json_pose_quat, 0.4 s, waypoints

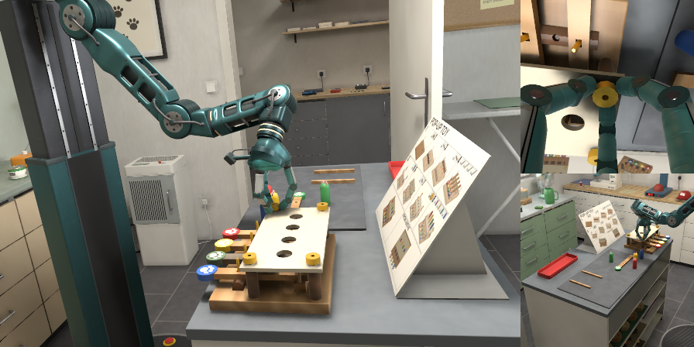R 537 71 112, 0 1 -100, 3 100 1, 23, tips 0 -22 153, 17 10 153, -16 9 153. Base. Camera 1058 -725 466, -55 79 -28, 83 54 -10
{"arm": {"position": [0.537, 0.071, 0.112], "rotation": [0.001, 0.016, 1.000, 0.003], "gripper": 0.023, "thumb": [0.000, -0.022, 0.153], "index": [0.017, 0.010, 0.153], "middle": [-0.016, 0.009, 0.153]}, "base": [0.000, 0.000, 0.000]}

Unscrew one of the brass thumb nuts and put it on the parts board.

{"arm": {"position": [0.536, 0.071, 0.112], "rotation": [-0.001, -0.210, 0.978, 0.000], "gripper": 0.005, "thumb": [0.000, -0.015, 0.149], "index": [0.008, 0.006, 0.148], "middle": [-0.007, 0.004, 0.148]}}
